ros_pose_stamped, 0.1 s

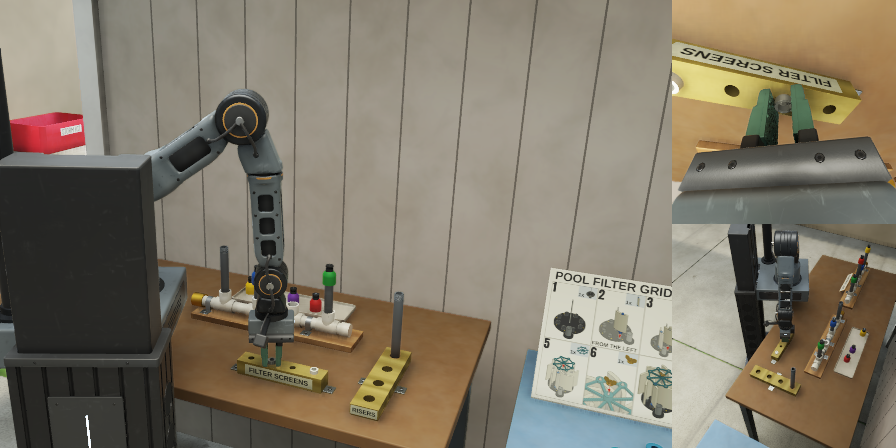R 60 -302 46, 0 0 -100, -2 100 0, 17. Base. Camera -1204 -368 774, 95 -5 -31, -4 -100 3
pose: {position: {x: 0.0598, y: -0.3025, z: 0.0461}, orientation: {x: -0.010, y: 1.000, z: -0.002, w: 0.000}}
gripper: {position: 0.0173}
base: {forward: 0.0000, left: 0.0000, turn_left: 0.000}

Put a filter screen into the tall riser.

pose: {position: {x: 0.0607, y: -0.3015, z: 0.0665}, orientation: {x: -0.010, y: 1.000, z: -0.003, w: 0.000}}
gripper: {position: 0.0149}
